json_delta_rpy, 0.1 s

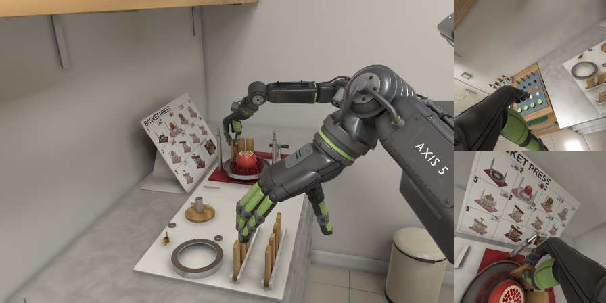R 555 -555 139, 0 1 -100, 82 -58 0, 5, tips 15 35 125, 25 54 126, 7 55 125, -10 42 56, -22 41 51. L 405 247 318, 0 -1 -100, -100 -1 0, 96, tips 15 12 123, 21 -106 124, 4 -106 125, -13 -107 122, -28 -104 102. Base. Camera 436 693 626, 10 -92 -39, -99 -10 -4

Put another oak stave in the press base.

{"right": {"position": {"x": 0.0, "y": 0.4, "z": -0.9}, "grip": 0.00}}
